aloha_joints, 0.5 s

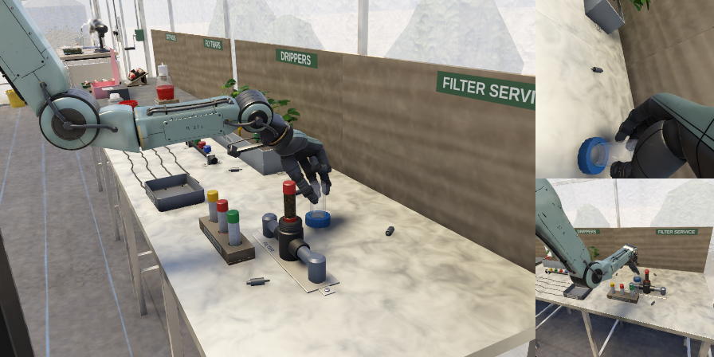R joints -32 17 76 15 -51 -62, 608 370 84, 45 -8 -89, 18 98 0, 27, tips 19 32 148, 32 78 150, 7 78 149, -14 51 67. Torso joints 832. Base. Camera 811 -627 500, -29 89 -35, 96 29 -5
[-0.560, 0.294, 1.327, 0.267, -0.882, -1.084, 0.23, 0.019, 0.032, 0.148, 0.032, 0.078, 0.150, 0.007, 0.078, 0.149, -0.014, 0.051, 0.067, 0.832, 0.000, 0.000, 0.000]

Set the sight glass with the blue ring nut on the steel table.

[-0.557, 0.295, 1.278, 0.282, -0.834, -1.106, 0.11, 0.022, 0.060, 0.139, 0.029, 0.063, 0.145, 0.007, 0.066, 0.144, -0.014, 0.051, 0.068, 0.832, 0.000, 0.000, 0.000]
